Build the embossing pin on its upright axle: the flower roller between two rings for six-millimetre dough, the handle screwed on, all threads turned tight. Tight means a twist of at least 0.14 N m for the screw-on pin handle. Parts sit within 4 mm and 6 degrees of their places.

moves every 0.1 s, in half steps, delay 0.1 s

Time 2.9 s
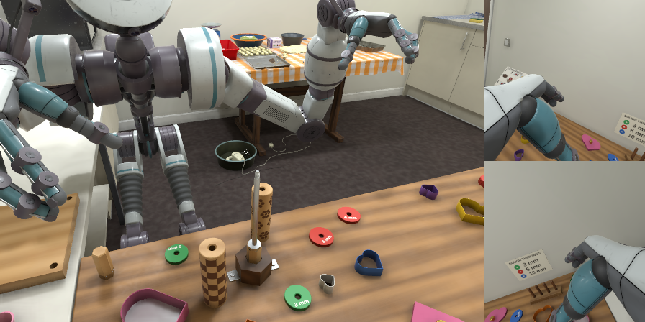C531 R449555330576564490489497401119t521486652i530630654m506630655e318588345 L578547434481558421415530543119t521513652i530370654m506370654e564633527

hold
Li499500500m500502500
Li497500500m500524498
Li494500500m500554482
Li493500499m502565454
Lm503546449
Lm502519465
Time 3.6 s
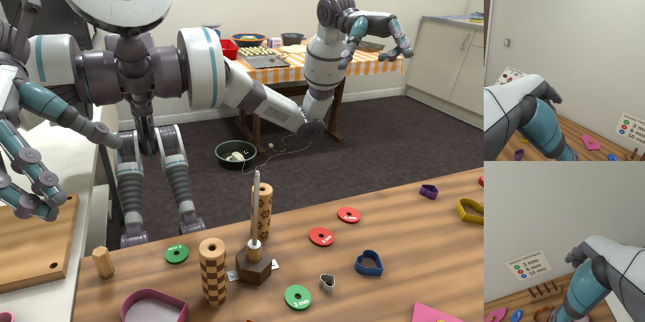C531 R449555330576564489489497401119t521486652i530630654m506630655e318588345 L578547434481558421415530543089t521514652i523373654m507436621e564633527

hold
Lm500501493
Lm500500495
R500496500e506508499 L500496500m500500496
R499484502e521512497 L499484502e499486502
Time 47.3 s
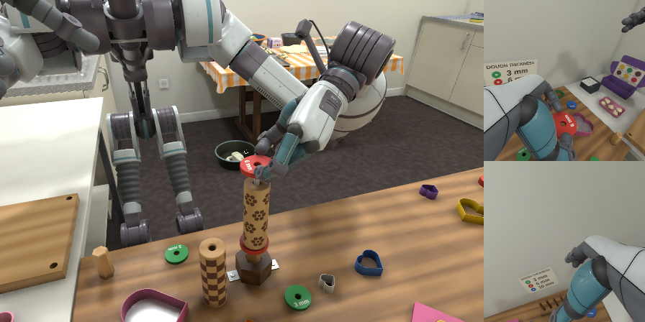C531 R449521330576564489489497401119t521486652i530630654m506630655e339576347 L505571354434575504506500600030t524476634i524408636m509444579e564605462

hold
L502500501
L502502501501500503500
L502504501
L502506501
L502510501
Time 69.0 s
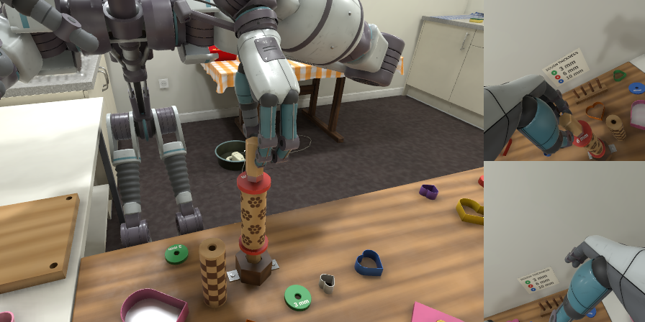C531 R449521330576564489489497401119t521486652i530630654m506630655e339576347 L507563353499600500456500590023t521466653i534421655m509424654e581550444

Lt501492499m500501499
Lt500497500i500501500
Li500502500
L499500502500498500500t500499500i500503500e500492500
L501502503500496500500t500498499m500501500e504484505
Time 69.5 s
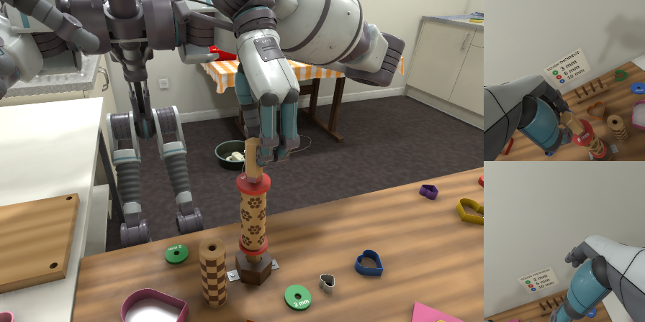C531 R449521330576564489489497401119t521486652i530630654m506630655e339576348 L507562353500600500455500589017t521460652i533421654m509425653e581549443

L502502501502530501500t500497499i500503499m500502500e516490536
L500500500502574501500
L502498501500594500500t501497500
L502498501499596502500t501496499i500503499m500501499
L500500500499594502500t501495499m500502499e511508542
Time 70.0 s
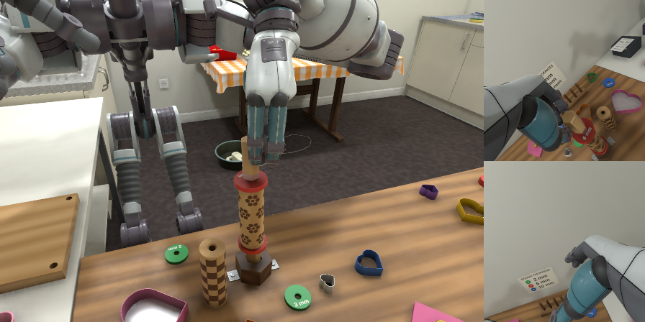C531 R449521330576564489489496401119t521486652i530630654m506630655e339576348 L507563354501600501505499600013t521458652i533422654m509427653e585548453

L498500499499594502500t501495499
L497498501501594503500t501496499i499504499m500502500
L499498502501590503500t501496499i499505499
L499500502501558503500m500502500
Li500506499
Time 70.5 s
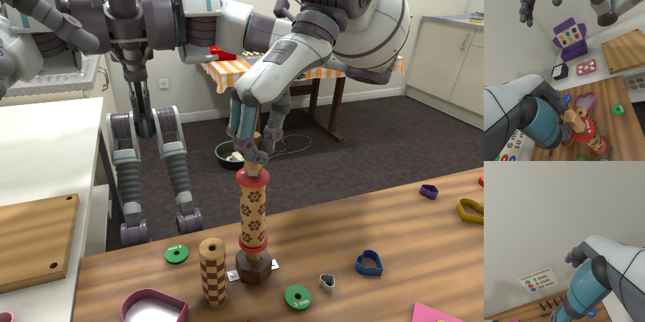C531 R449521330576564489489497401119t521486652i530630654m506630655e339576348 L507563353500600500577500564006t522452651i533423654m509429653e585552455

L500498504t501497500
L499498502500500500500i500505499m500501500
Li500506499m500502500
L499500502t501497499
Lt501496499i499506499m500502500
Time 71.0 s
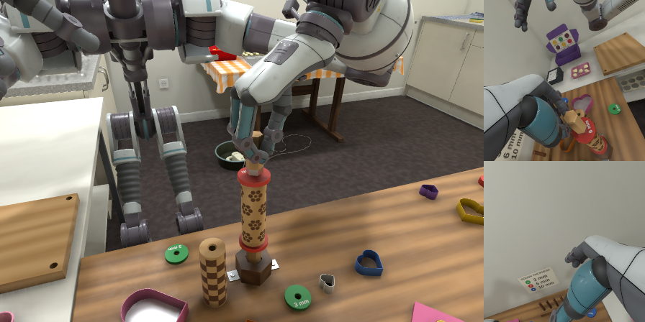C531 R449521330576564489489497401119t521486652i530630654m506630655e339576348 L507563353500600500579500561002t522450651i534425654m509432652e584553454

hold
Lt501498500
L500500504500506500500t501502501i500504499m500499501
L500500504500514500500t501504501i500503499m500498501
L500500504501520498500t501504501i500502499
L501500506501524498500t501504502m500498501
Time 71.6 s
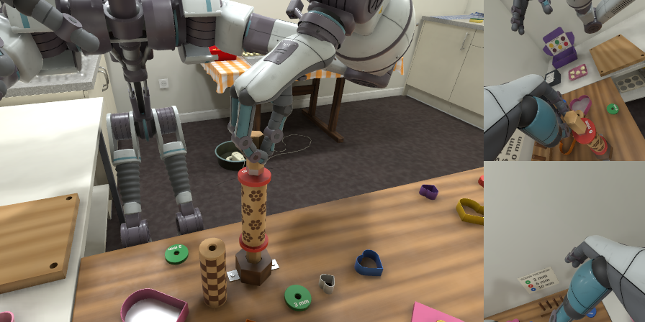C531 R449521330576564489489497401119t521486652i530630654m506630655e339576348 L507563353500600499583501555003t521452651i533425655m509432653e584553453

L501500506501550498500t501503501
L501500506501582498500i500503500
L502502501503572499500t501503500i500503499m500497500
L502502501503536499500t501507501i500500499m500492501e487498468
L504500505501482498500t500510501i500496499m500488501
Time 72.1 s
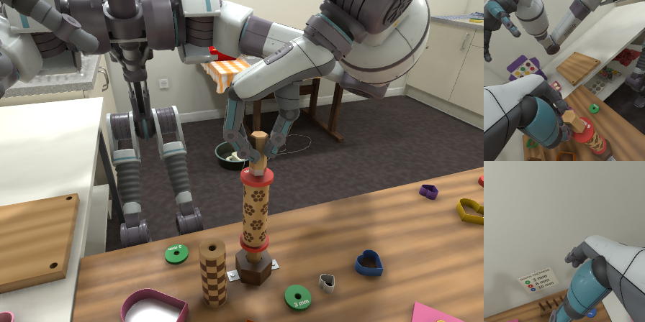C531 R449521329576564489489497401119t521486652i530630654m506630655e339576348 L506563353499600500600501508012t521457653i534421655m509429654e579556441

L506500506501430498500t500509500i500495499m500489500
L504500505500404500500t500506500i500496500
L501498503500400500500i500498500
L498500499500402500500e525474563
L498502496497404501500
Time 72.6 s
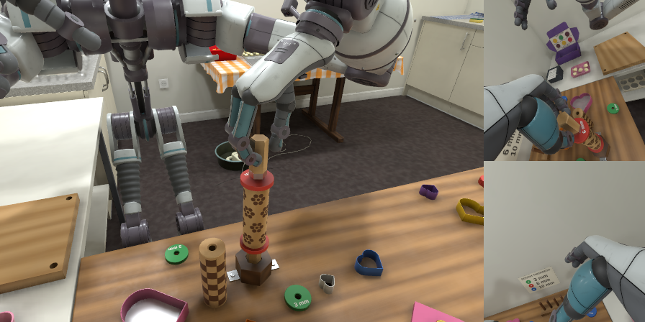C531 R449520330576564489489496401119t521486652i530630654m506630655e339576348 L507563354500600501572499569031t521467653i534416655m509416654e584553454

L498500499497404501500e505492515
L499500502497404501500e489524479
L501500498498402499500t500497500i500502500m500502500
L499500497498398499500t500494500i500505500m500505500
L499498497497400498500t500494500
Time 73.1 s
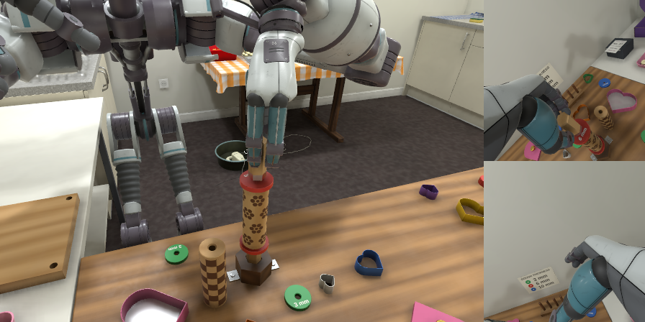C531 R449521330576564489489496401119t521486652i530630654m506630655e339576348 L507563354499600502492498600029t521466653i534417655m509417654e584553454

L498496499498432496500t500495500i500505500m500505500
L498498499499476497500t500501500i500502500m500505500e495484478
L501498498499534497500t501498499m500500499
L502498501498580499500t502492498i499503499m500501499
L503498502499596502500t502488497i499505499m500502499
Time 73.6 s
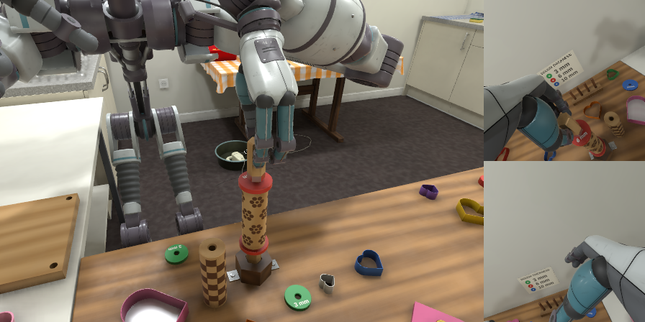C531 R449521330576564489489497401119t521486652i530630654m506630655e339576348 L507563353501600501473499596021t521463653i534421655m509423654e581551445

L503498502499594502500t501488497i499506498m500503499e519506561
L501500498499592502500i499508498m500503499
L499498497499592502500
L501498498501594503500
L501498498501596503500i499509498
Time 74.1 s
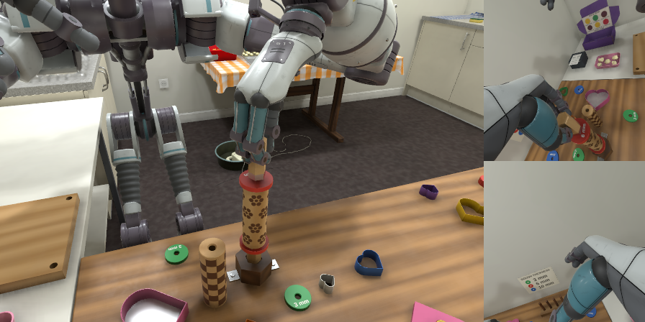C531 R449521330576564489489496401119t521486652i530630654m506630655e339576348 L507563354501600500557499582016t521459653i534420655m509426653e585553457

L500498500501598503500
L500498500500600500500e471510425
L498498499500592500500t501494499i499506499e473492426
L498498499503558499500t500499500i500501500
L500498500503512499500t500501500i500499500m500499500
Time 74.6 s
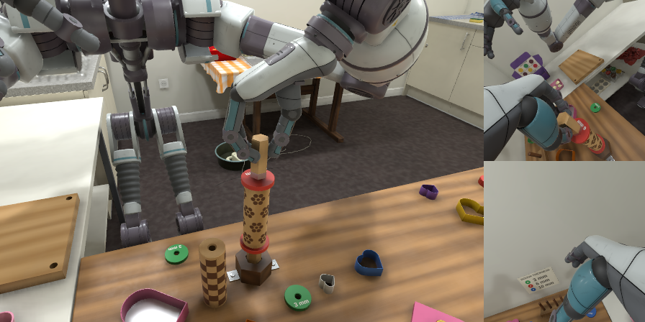C531 R449521330576564489489497401119t521486652i530630654m506630655e339576348 L507563353499600499599501510016t520460653i534420656m509426653e579557443

L501498503501454498500
L502500504501412498500t500501500i500499500m500498500
L502498504500400500500e535478583
L499500502499402502500t501504499i500496499m500496500
L498500499497404501500t501506500i499496499m500494501
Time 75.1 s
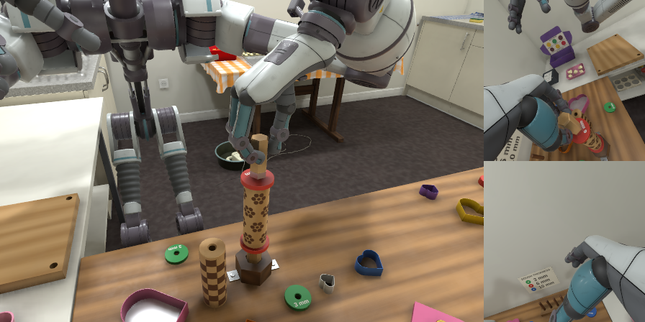C531 R449520330576564489489496401119t521486652i530630654m506630655e339576348 L507563354501600501578499563021t520462653i535417656m509424653e583553452

L498500499497406501500i499498499m500494501
L498500499497406501500i499501500m500496502e498510496
L500502500497404501500t501501500i500502500m500497501e485528467
L498502499498402499500t501496500i500503500m500502501
L498500499498396499500t500495500i500505500m500505500
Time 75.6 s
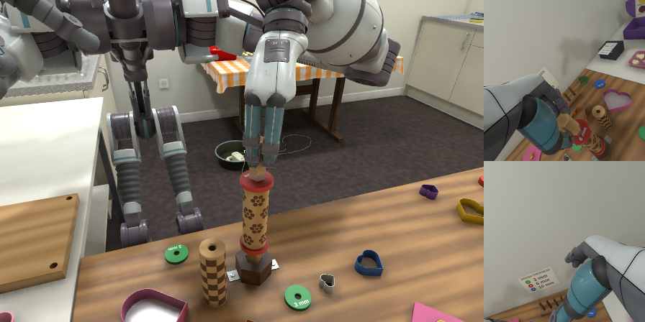C531 R449520330576564489489496401119t521486652i530630654m506630655e339576348 L507563354499600501501499600030t521467653i534416655m509417654e584553455

L498500499499418497500t500496500i500505500m500505500
L498496499498460496500t500501500i500505500m500505500
L500498500499488497500t501500500i500501500m500501500
Lt501495499i500502499m500501499
Lt501489497i499503498m500502498
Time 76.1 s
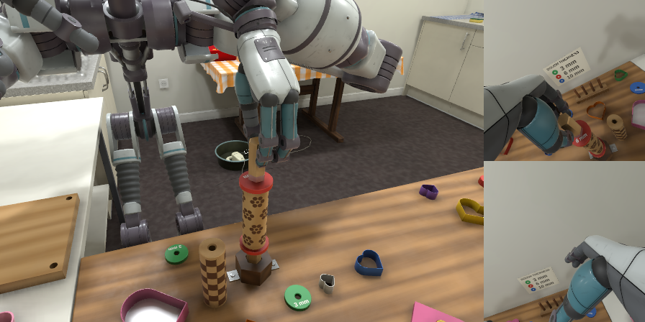C531 R449521330576564489489497401119t521486652i530630654m506630655e339576348 L507563354500600500455500590023t521465653i534421655m509423655e580553443

Lt501489497i499505498m500504498
L498500499500496500500t501491498i499506498e501490498
L500498500500498500500i499507499e505484503
L502500501500534500500e518490539
L502500501500578500500i499508498m500501500
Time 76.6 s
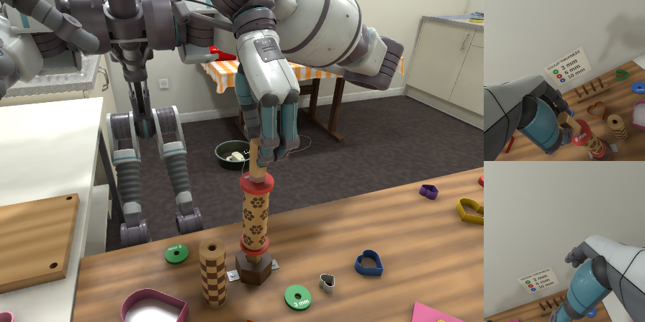C531 R449521330576564489489497401119t521486652i530630654m506630655e339576347 L507563353500600500457500591017t521461652i534420655m509427652e580551442

L503500502500596500500i499509498
L503500502499596502500
L500500500501594503500t502491498m500501500
L499500497501594503500
L501500498501594503500e495512490
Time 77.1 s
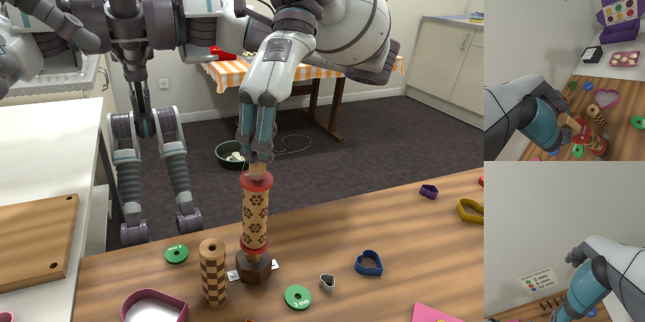C531 R449521330576564489489496401119t521486652i530630654m506630655e339576348 L507563354501600500541499591016t521461653i534421655m509428652e585553457

L500500500499594502500
L500498500500596500500
L500500500503600499500e473508426
L500500500503596499500t502494499i499507499m500501500e471496425
L500498500502562501500t500498500i500502500m500501500
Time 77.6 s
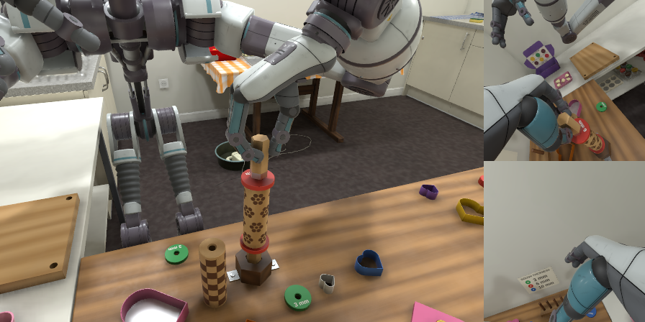C531 R449521330576564489489496401119t521486652i530630654m506630655e339576347 L507563354500600499597500525016t520460653i534420655m509428652e581557447

L500500500503516499500t500501500i500500499m500499500
L501500503501458498500
L501500503501416498500t500501500i500499500m500498500
L502500504500400500500t500501500m500498500e535478583
L499500502497400501500t500504500i500496500m500496500
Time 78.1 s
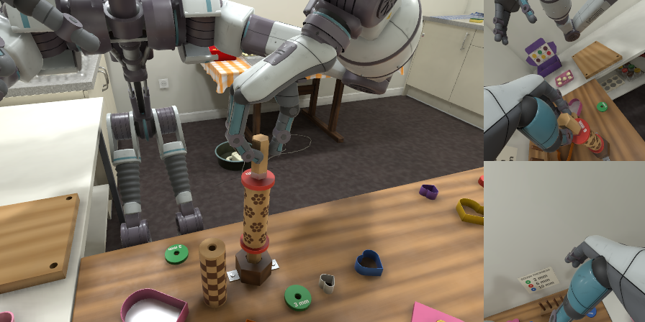C531 R449521330576564489489497401119t521486652i530630654m506630655e339576348 L507563354501600501589499546019t520462653i534418655m509427653e581555447

L498498499497404501500t501506500i499495500m500492501
L498500499497406501500i500497499m500492501
L500500500497406501500t501502500i500501499m500494501e497518498
L500500500497404501500i500502500m500497501e485530467
L498502499497402501500t500496500i500503500m500502501
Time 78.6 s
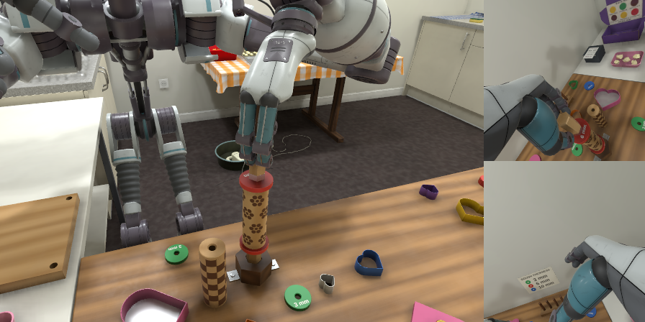C531 R449521330576564489489496401119t521486652i530630654m506630655e339576348 L507563354500600501521499598031t521468653i534415654m509417654e585552457

L498498499498398499500t500495500i500506500m500504500
L498496499498412496500m500505500
L497498498498448496500t500501500i500505500m500505500e485480453
L498500499499500497500t501500500i499500500m500499500
L502498501501556498500t501496499i500501499m500500499
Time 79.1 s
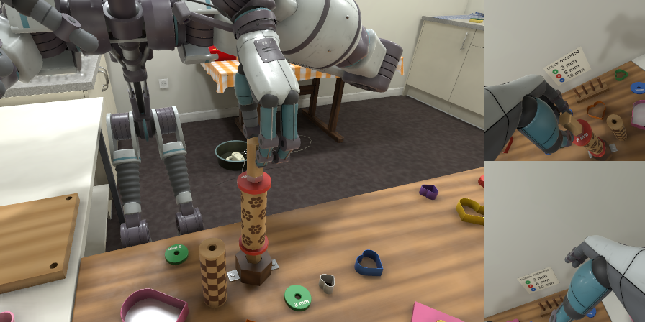C531 R449521330576564489489497401119t521486652i530630654m506630655e339576348 L507563353500600500455500589023t521466653i534421655m509423654e580553443

L503500502500590500500t501491498i499503499m500502499e528502576
L503498502499596502500t501489497i500505498m500505498
L502498501499594502500i499504499
L499498497499594502500i500504499
L498498499499594502500t500497500
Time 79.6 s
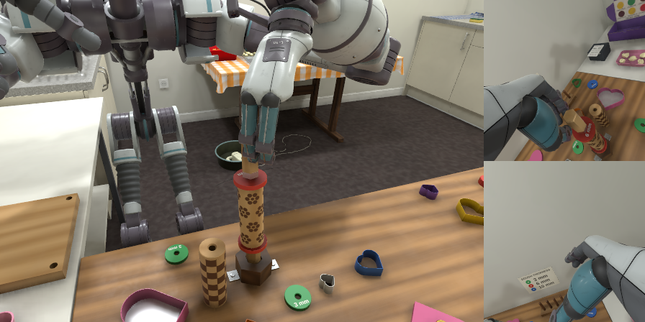C531 R449521330576564489489496401119t521486652i530630654m506630655e339576347 L507563354501600501532499595010t522455650i533423654m509426652e585553456

L499500502501594503500
L500498504501596503500m500501500
L498498503501598503500t501498500i499505499m500502500e476514440
L499500502502602501500e473496426
L501498503503580499500t501500500i500506499m500500501
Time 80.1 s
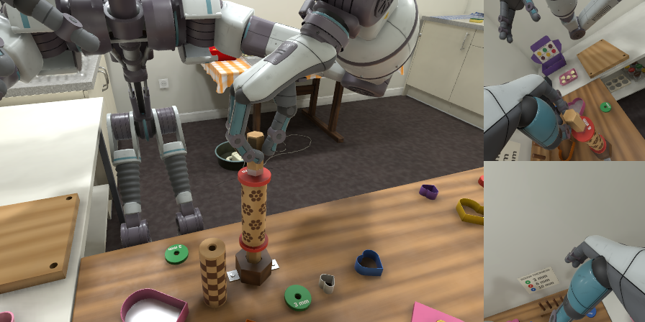C531 R449521330576564489489496401119t521486652i530630654m506630655e339576347 L507563353500600499594500534008t522452651i533421654m509428652e581557448

L502498504501542498500t500507501i500501499m500494501
L504500505501488498500t500514503i501497500m500490502
L506500506503434499500t500514502i500495500m500490501e527486559
L503500507500406500500m500494501
L500500504498400499500i500498500
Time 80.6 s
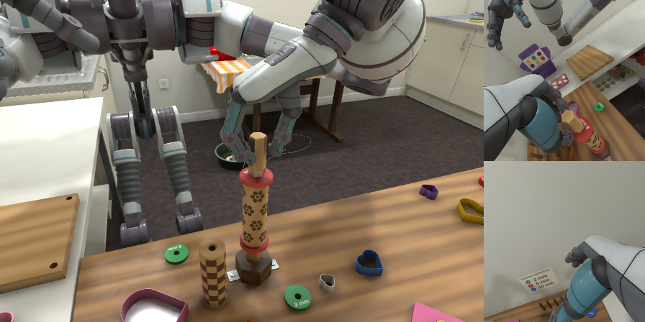C531 R449521330576564490489497401119t521486652i530630654m506630655e339576347 L507563353500600501593499537028t521466653i533417655m509418654e580556445

L497500501499402502500
L499500497497404501500
L501502498497404501500i500501500e503500514
L500500500497404501500e492524483
L500498500497402501500t500499500i500501500m500501500
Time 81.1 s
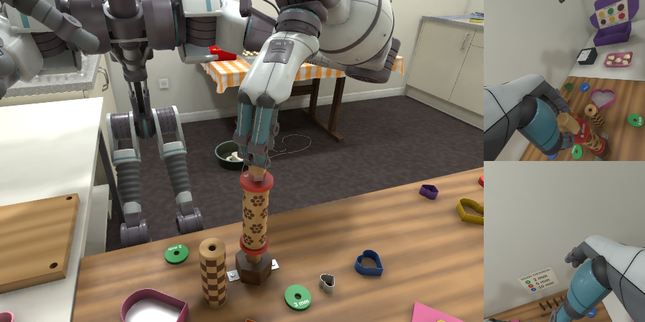C531 R449521330576564489489497401119t521486652i530630654m506630655e339576348 L507563354500600501530499595031t521468653i533416655m509416654e585552457

L499498497498398499500t500496500i500505500m500505500
L499498497498400496500t500492500i500505500
L498498499498432496500t500497500i500505500m500505500
Lt500503500i500505500m500505500
L500498500498494499500t501499499i500502499m500501499
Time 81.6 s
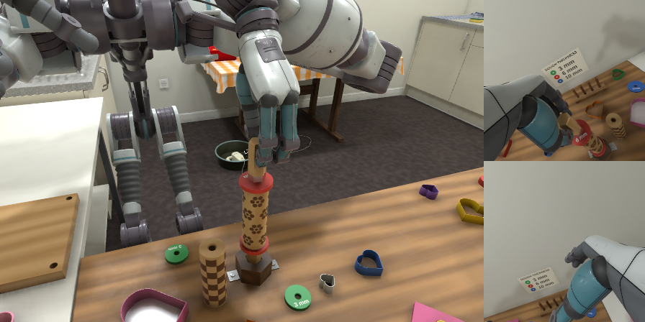C531 R449521330576564489489497401119t521486652i530630654m506630655e339576347 L507563354499600501456499590022t521464653i534421655m509422654e580554443

L502498501t501492498i500502498m500501498
Lt502487497i499503498m500502498
Lt501490498i499504499
L498498499500498500500i499506499
L500498500500494500500i499507499m500501500e499488494
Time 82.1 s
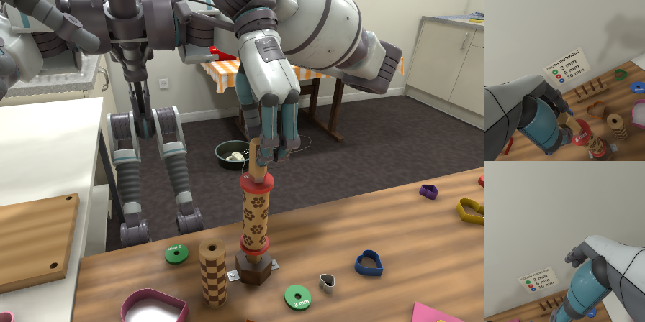C531 R449521330576564489489497401119t521486652i530630654m506630655e339576348 L507563354500600500455500590017t521460652i534420654m509426652e580554442

L500500500500514500500i499508498m500501500e510484518
L500500500501558498500m500502500
L502500501500590500500
L503500502499596502500
L503500502499594502500t502491498i499508498e513506551
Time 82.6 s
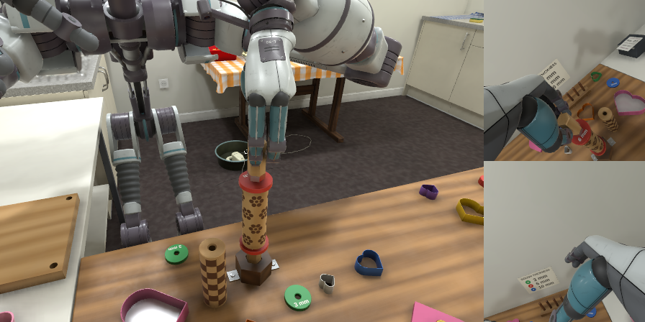C531 R449521330576564489489496401119t521486652i530630654m506630655e339576348 L507563354501600501498499600016t521461652i534421655m509428652e583552451

L501500498501594503500
L499498497501594503500
L501498498501594503500
L500500500501594503500
L500500500502598501500
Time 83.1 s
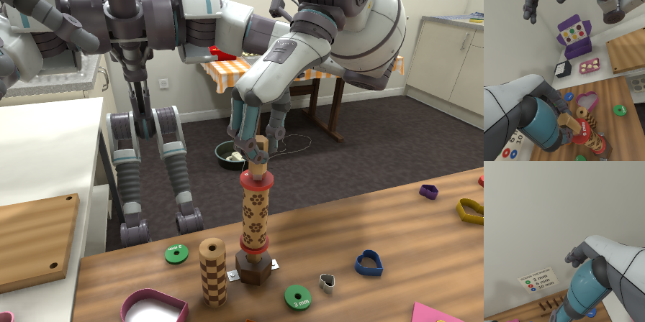C531 R449521330576564489489497401119t521486652i530630654m506630655e339576348 L507563354501600500576500565016t521460652i534421655m509428652e584556455

L500498500501602498500m500501500e472498424
L500498500500580500500t501496499i499504499
L500498500503542499500t500501500i500501500m500499500
L501498503503488499500i500499500e505492508
L501500503501432498500m500498500
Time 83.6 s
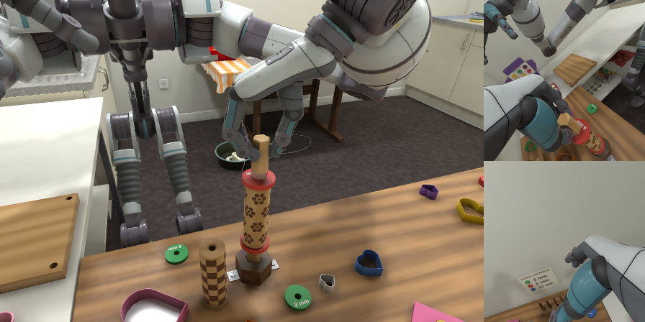C531 R449521330576564489489497401119t521486652i530630654m506630655e339576347 L507563353500600500600500507018t521462653i534420655m509428652e578558440

L501500503500404500500t500501500i500499500
L501500503499400502500i500498500m500498500
L500500500497402501500t501504500i500496500m500496500
L498502499497404501500t501504500i500496499e516474543
L497502498497406501500i500499500m500494501e505496515
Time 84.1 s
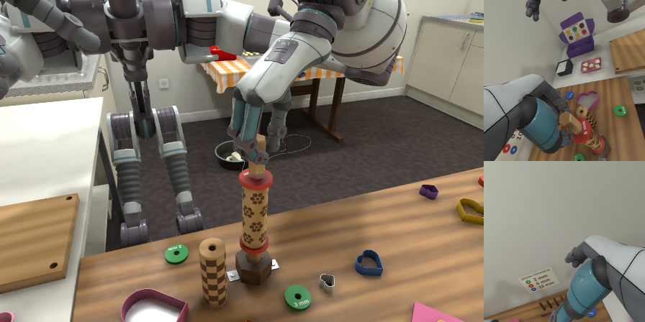C531 R449521330576564489489496401119t521486652i530630654m506630655e339576348 L507563354501600501560499580025t521465653i534416655m509424652e585553456

L500500500497406501500e490524482
L500500500497404501500t501499501i499501500m500498502
L498500499498398499500t500496501i499504500m500502502
L497498498499398497500i500506500m500504501
L497498498498430496500t500495500i500506500m500505500e478488437
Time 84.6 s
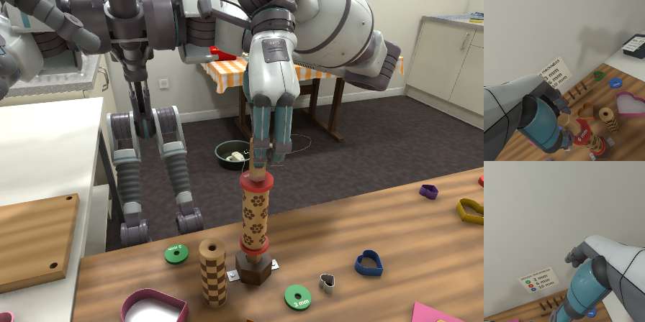C531 R449521330576564489489496401119t521486652i530630654m506630655e339576348 L507563354499600501475499597025t521465653i533418655m509420655e583554450

L499498497498472496500t500499500i500507500
L502500501498528499500t501495499i500502499m500502499e513490529
L501500503500578500500t502491497i499504498m500502498
L503498502500598500500t502486496i499505498m500504498
L503498499499598502500t501489497
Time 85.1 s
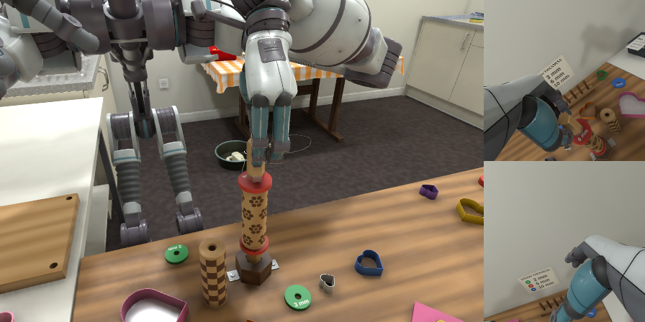C531 R449521330576564489489496401119t521486652i530630654m506630655e339576347 L507563354501600501490499599018t521462653i534420655m509426653e582553449

L499498497499596502500i499508498e512506541
L498498499499594502500i499509498
L500498500501594503500m500501500
L502498501501596503500t503490498
L501498498501598503500
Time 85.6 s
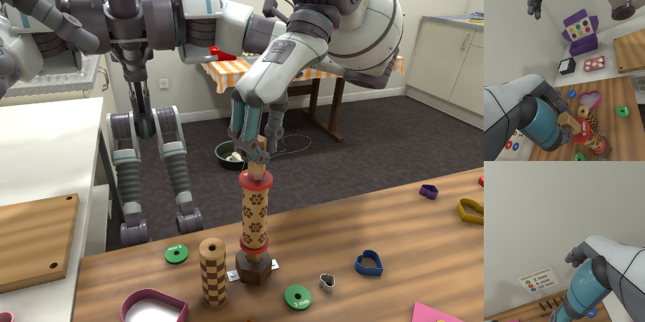C531 R449521330576564489489496401119t521486652i530630654m506630655e339576347 L507563354501600500571499571016t520460653i534420655m509429652e584555455

L499498497502602501500i498510497m500501500e473506429
L498498499502592501500t502494498i499507498
L498498499500558500500t500499500i500502500m500499500
L500498500500512500500t500501500i500499500e496494488
L501498503503454499500
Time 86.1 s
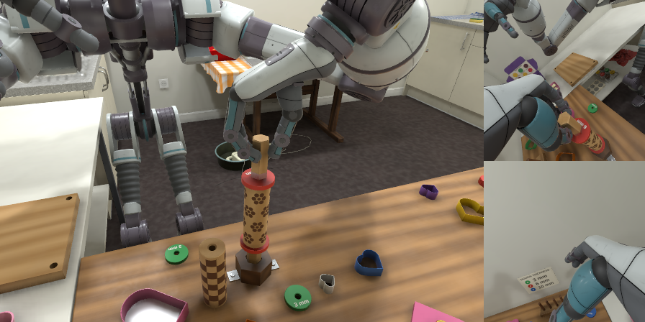C531 R449521330576564489489497401119t521486652i530630654m506630655e339576347 L507563353500600499600500507016t520461653i535419656m509429652e578558440

L502498504503412499500t500501500i500499500m500498500
L501500503500400500500i500499500
L499500502497402501500t500504500i500496500m500496500
L497502501497406501500t501507500i499495499m500491501e522476556
L498502499497406501500i499497499e511484531
